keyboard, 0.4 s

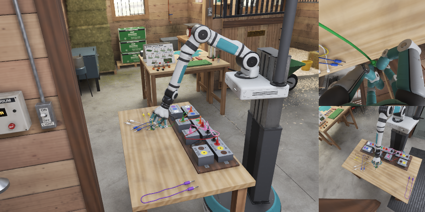R -73 791 1372, -47 86 -21, -71 -51 -48, 26, tips 0 28 100, 26 -8 108, 13 15 148, -11 11 147, -26 -8 108. Base. Camera 891, -2 42 91, 100 5 0

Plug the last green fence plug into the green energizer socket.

> r61 x15
